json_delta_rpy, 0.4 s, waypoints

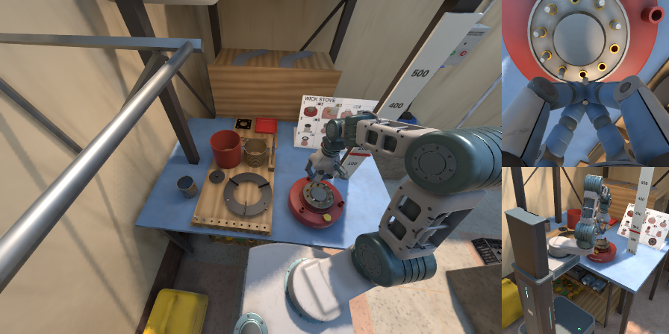R 457 -54 179, -1 1 -100, 28 96 0, 2, tips 0 -10 158, 10 0 157, 0 11 158, -11 0 158. Base. Head 7 53. Camera 14 171 793, 60 7 -79, 12 -99 0

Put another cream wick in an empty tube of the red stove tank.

{"arm": {"position": {"x": 2.5, "y": -2.8, "z": -9.1}, "rotation": {"roll": -0.4, "pitch": -0.5, "yaw": 0.2}, "grip": 0.00, "thumb": {"thumb_x": 0.0, "thumb_y": 9.6, "thumb_z": -4.8}, "index": {"index_x": -11.6, "index_y": 0.0, "index_z": -6.1}, "middle": {"middle_x": 0.0, "middle_y": -14.4, "middle_z": -7.6}, "ring": {"ring_x": 11.9, "ring_y": 0.0, "ring_z": -6.3}}, "base": {"forward": 0.3, "left": 0.0, "turn_left": 0.0}}
